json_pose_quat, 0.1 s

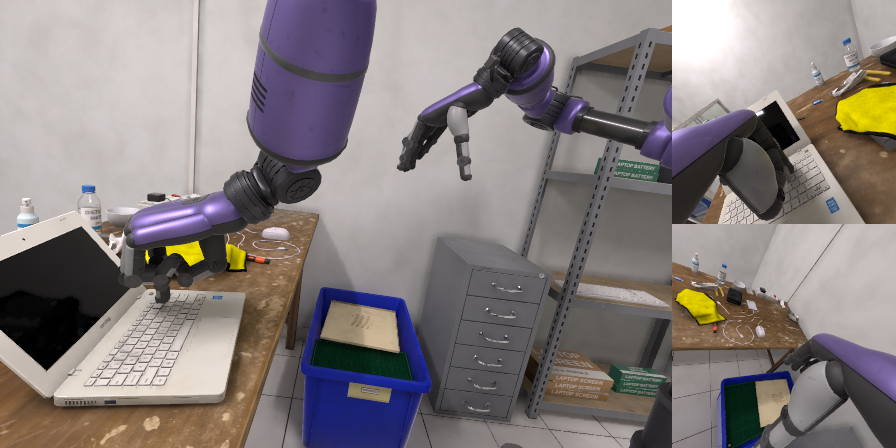R 659 67 333, 0 0 -100, 100 0 0, 168, tips 26 -19 216, 37 182 218, 7 183 219, -22 184 213, -49 181 180. L 772 750 50, 19 12 -97, -55 -81 -21, 0, tips 37 -77 140, 31 -81 217, 10 -77 130, -17 -70 116, -39 -68 104. Camera 172 932 350, 68 -70 -22, -69 -71 13
{"right": {"position": [0.659, 0.067, 0.333], "rotation": [0.001, 0.707, 0.707, 0.000], "gripper": 0.168, "thumb": [0.026, -0.019, 0.216], "index": [0.037, 0.182, 0.218], "middle": [0.007, 0.183, 0.219], "ring": [-0.022, 0.184, 0.213], "little": [-0.049, 0.181, 0.180]}, "left": {"position": [0.772, 0.750, 0.050], "rotation": [0.085, -0.948, 0.296, -0.076], "gripper": 0.000, "thumb": [0.037, -0.077, 0.140], "index": [0.031, -0.081, 0.217], "middle": [0.010, -0.077, 0.130], "ring": [-0.017, -0.070, 0.116], "little": [-0.039, -0.068, 0.104]}}

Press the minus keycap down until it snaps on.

{"right": {"position": [0.660, 0.067, 0.332]}, "left": {"position": [0.773, 0.751, 0.048], "rotation": [0.084, -0.948, 0.296, -0.076], "thumb": [0.037, -0.078, 0.140], "index": [0.030, -0.085, 0.218], "little": [-0.039, -0.068, 0.105]}}
